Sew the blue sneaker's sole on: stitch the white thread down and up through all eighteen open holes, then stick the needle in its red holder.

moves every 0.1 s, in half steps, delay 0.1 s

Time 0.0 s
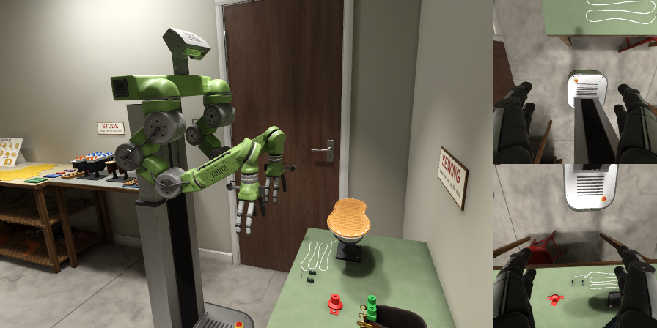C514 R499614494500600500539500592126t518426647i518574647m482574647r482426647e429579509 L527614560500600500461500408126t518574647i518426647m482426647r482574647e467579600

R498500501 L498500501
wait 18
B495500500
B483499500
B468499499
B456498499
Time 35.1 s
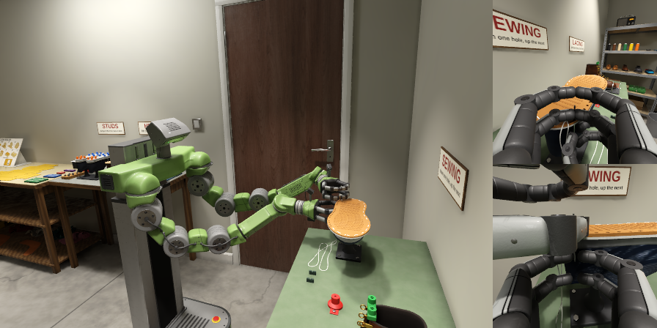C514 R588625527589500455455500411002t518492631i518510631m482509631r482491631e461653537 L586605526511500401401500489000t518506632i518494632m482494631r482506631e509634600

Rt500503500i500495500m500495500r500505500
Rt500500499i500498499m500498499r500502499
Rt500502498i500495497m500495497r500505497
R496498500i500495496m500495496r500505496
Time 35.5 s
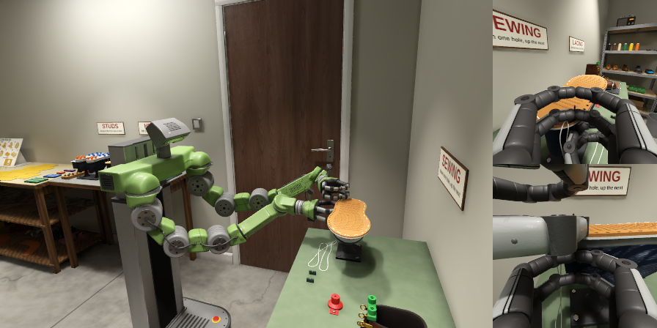C514 R588625527589500455455500411000t518493630i518507631m482506631r482493631e461653537 L586605526511500401401500489000t518506632i518494632m482494631r482506631e509634600

R494498501t500503498m500494496r500506496
Rr500505497
R496498500m500495497 Lt500497497i500505496m500505497r500495497
Rt500503499 Lt500502498i500499498m500499498r500501498
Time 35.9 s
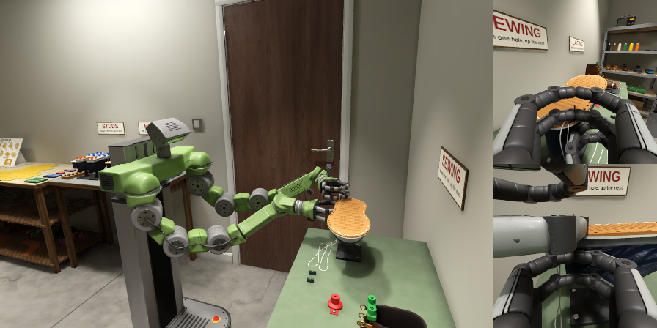C514 R587625527589500455455500411000t518494630i518506630m482506630r482494630e461653537 L586605527511500401401500489000t518506632i518494632m482494631r482506631e509635600

Lt500507499i500493499m500494499r500506499
Lt500507500i500492500m500492500r500508500
hold
hold
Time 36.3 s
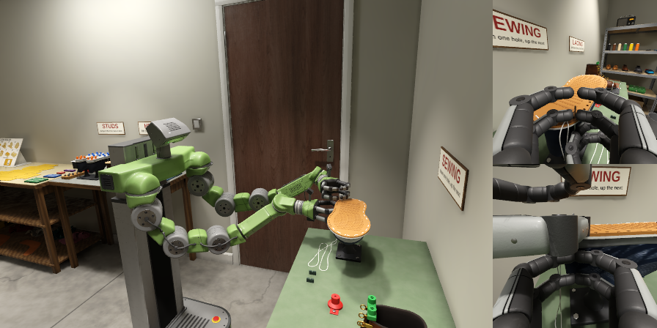C514 R587625527589500455455500411000t518494630i518506630m482506630r482494630e461653537 L586605526511500401401500489010t518513631i518487631m482487631r482513631e509634600

Lt500501500m500499500r500501500
hold
R497500499 L496498506t500505500i500495500m500495500r500505500
R497502499 L496498515t500505500
R497512499 L491498533
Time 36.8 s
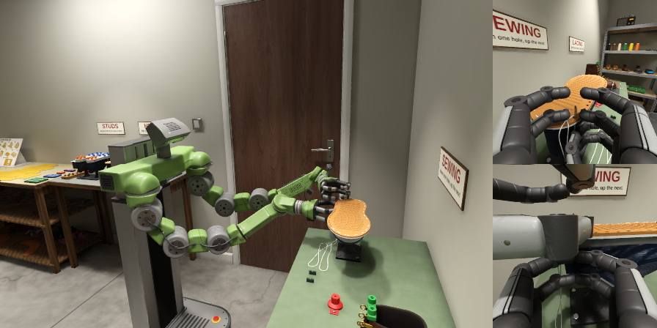C514 R587625527589500455455500411000t518494630i518506630m482506630r482494630e461653537 L586605528511500401401500489018t518517631i518483631m482483631r482518631e509635601

R497524499 L482498552
R493538499 L476498573
R488544497 L470498584t500497500i500502500m500501500r500499500
R472538487495498503500 L469498582t500498499i500502499m500501499r500499499
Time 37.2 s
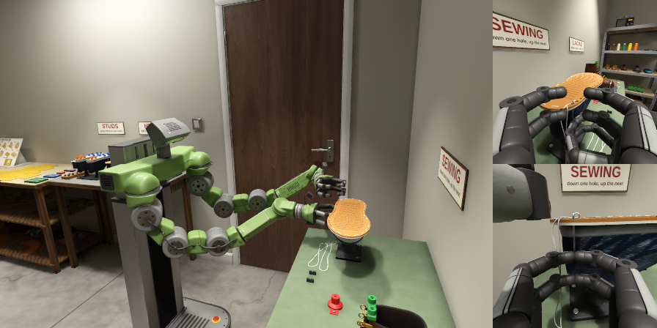C514 R586633527589500455455500411000t518494630i518506630m482506630r482494630e459657537 L582605543512500401401500488020t518518631i518482631m482481631r482519631e505639608

R454524473485494507500e456536476 L471498571t500497499i500505498m500505498r500495498
R437506454464488517500 L478496548t500497500i500503500m500503500r500497500
R424488436439480526500 L487498524t500499500i500502500m500501500r500499500
R424478431427476527500 L493502508500500500500t500501501i500500501
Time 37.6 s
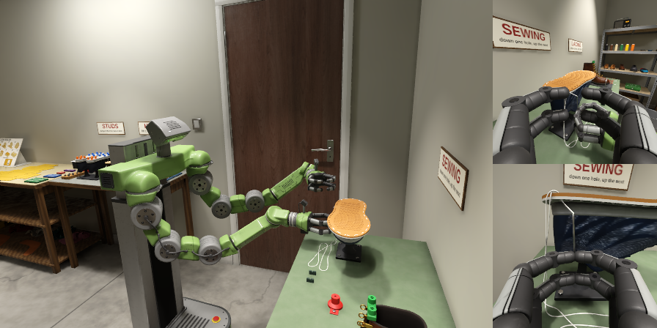C514 R576636520592500462463479410000t518494630i518506630m482506630r482494630e446666529 L578605554512500401401500488013t518515630i518485630m482484630r482516630e503641614

R432470434423476524500 L496502500t500501500i500501500m500501500r500499500
R439470438423476520500 L495504498500496500500t500498499i500504499m500504499r500496499
R439472440424476517500 L489510494500492500500t500499500i500501500m500501500r500499500
R439472438423476514500 L482516489500488500500t500497499i500504498m500503499r500497499
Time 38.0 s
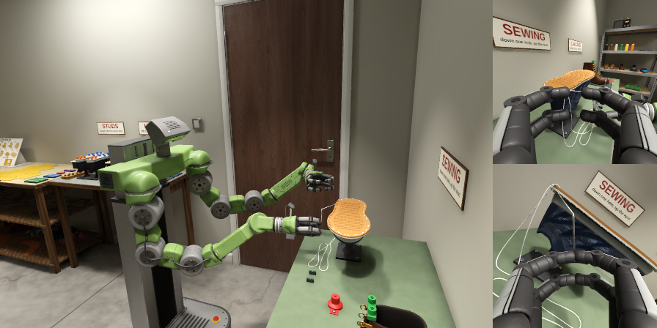C514 R561630505598500481488423437000t518494630i518506630m482506630r482494630e431667520 L577607554515500401401500485011t518514630i518488630m482486630r482514630e500644614

R442470441419476511500 L477524484500484500500t500500501i500498501m500500501r500500501
R445470446410474506500 L474532481500478500500i500498501
R455472464402474503500 L468538479500474500500
R478474499396476499500 L465540476500472500500
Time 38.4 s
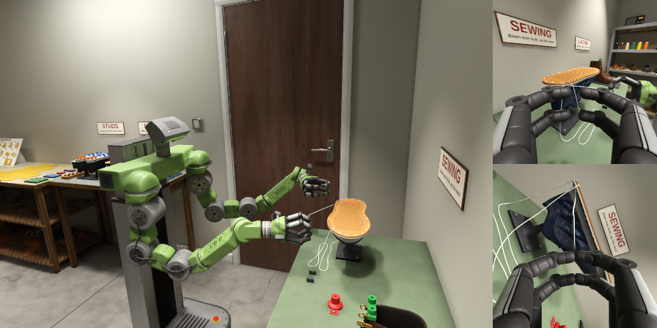C514 R550624495600499497499401487000t518494630i518506630m482506630r482494630e426668513 L573613551528500404404500472011t518514631i518487631m482486630r482514630e489656611

R504478533395480496500 L465540476500472500500
R521480556394484494500 L467542476500472500500
R530482570394486489500 L467542476500474500500
R534482575394486485500 L465542476500472500500
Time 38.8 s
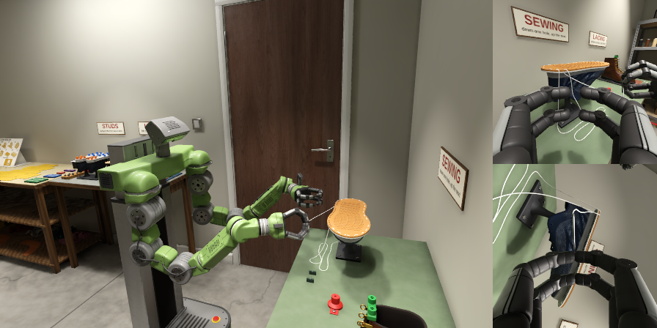C514 R552620504599500512493420560000t518494630i518506630m482506630r482494630e432668512 L567622546548500412412500452012t518514631i518486631m482486631r482514631e472667607

R533484571398486483500 L465542476500472500500
R527484564407488483500 L465542476499472498500
R522486554423490485500 L469540475499474498500
R514490535448492488500 L472534467500478500500
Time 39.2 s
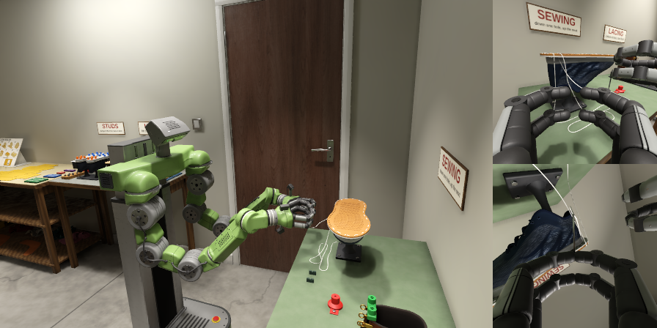C514 R559617520598500522478487597000t518494630i518506630m482506630r482494630e440666515 L560632540567500425425500433012t518514631i518486631m482486631r482514631e456674606

R507494519472496493500 L474524457500482500500
L480514447502490499500
R498498501 L488506446502496499500e503504483
L493502455500498500500
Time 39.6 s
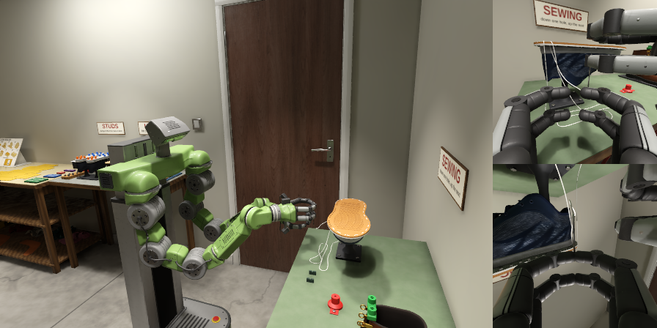C514 R561616522597500524476500597000t518494630i518506630m482506630r482494630e442666515 L556636530573500431431501427012t518514631i518486631m482486631r482514631e452675604

L496502471
hold
hold
hold
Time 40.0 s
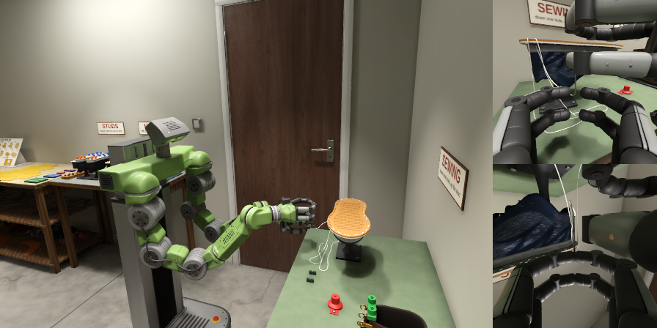C514 R561616522597500524476500597000t518494630i518506630m482506630r482494630e442666515 L555636526573500432432500427012t518514631i518486631m482486631r482514631e452675602

hold
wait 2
R499498503 L500498500
hold
L500500500
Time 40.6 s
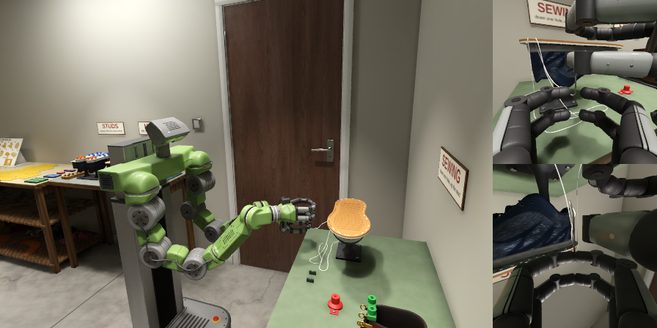C514 R561616523597500524476500597000t518494630i518506630m482506630r482494630e442666515 L556636526573500432432500427012t518514631i518486631m482486631r482514631e453675602

hold
hold
L505498496
L510500489
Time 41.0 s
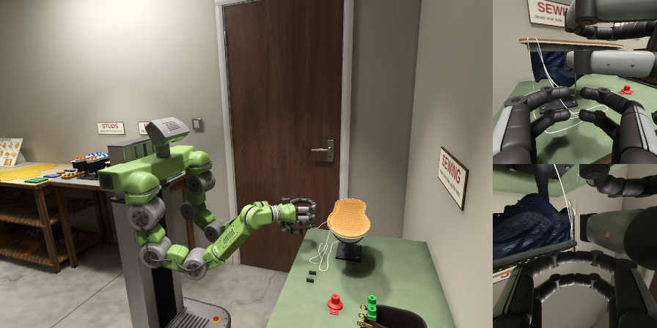C514 R561616523597500524476500597000t518494630i518506630m482506630r482494630e442666515 L556636526573500432432500427012t518514631i518486631m482486631r482514631e453675602

R500500500 L516500482
L519498480503500501500
L517498484
L509498491500500500500
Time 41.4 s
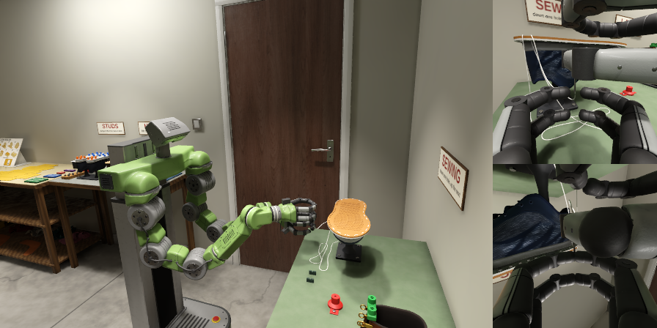C514 R561616522597500524476500597000t518494630i518506630m482506630r482494630e442666515 L560636522573502432432501427012t518514631i518486631m482486631r482514631e457673599

L503498497
hold
hold
Lt500497500i500503500m500503500r500497500
Lt500495500i500505500m500505500r500495500
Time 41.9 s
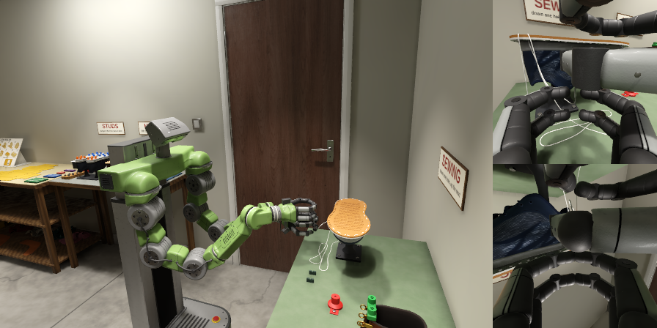C514 R561616522597500524476500597000t518494630i518506630m482506630r482494630e442666515 L561636521573501432432500427009t518512631i518487631m482488631r482513631e458673599

Lt500495500i500505500m500505500r500495500
Lt500496500i500505500m500505500r500495500
Lt500496500i500505500m500505500r500495500
Lt500496500i500505500m500504500r500495500
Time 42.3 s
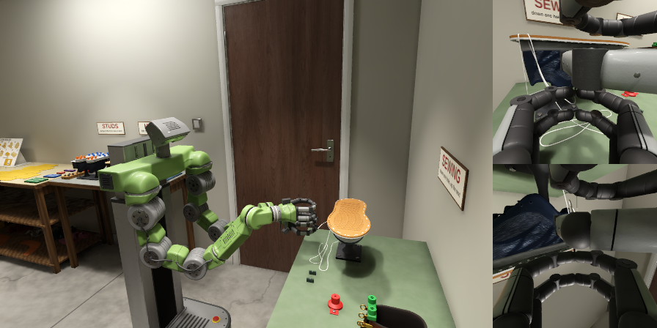C514 R561616522597500524476500597000t518494630i518506630m482506630r482494630e442666515 L561636521573501432432500427000t518508631i518493631m482493631r482507631e458673599

Lt500500499i500502499m500502499r500498499
Lt500499498i500504497m500504497r500496497
L496500502t500498497i500505496m500505496r500495496
Lt500497498i500505497m500506497r500494497
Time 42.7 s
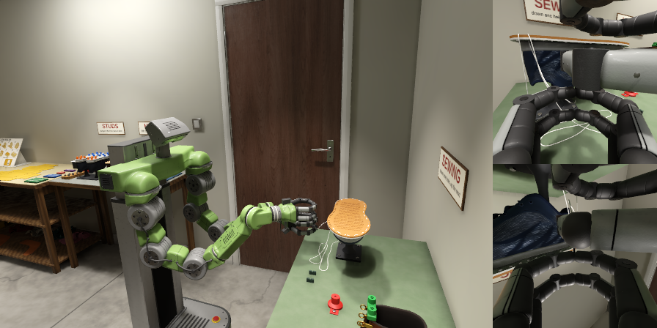C514 R561616522597500524476500597000t518494630i518506630m482506630r482494630e442666515 L561636522573501432432500427000t518507630i518494630m482494630r482506630e458673599

Ri500497498m500496498r500504498 L496498502
Rt500501499i500499499m500499499r500501499 L496498502
Rt500499500i500501500m500501500r500499500
Rt500498500i500501500m500501500r500499500
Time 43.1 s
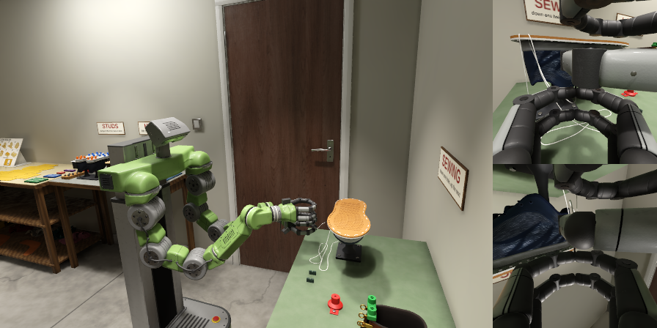C514 R561616522597500524476500597000t518494630i518507630m482507631r482493630e442666515 L561636522573501432432500427000t518507630i518494630m482494631r482506631e457673599

Rt500497500i500502500m500502500r500498500
Rt500497500i500503500m500502500r500498500
Rt500494500i500506500m500506500r500495500
Rr500495500
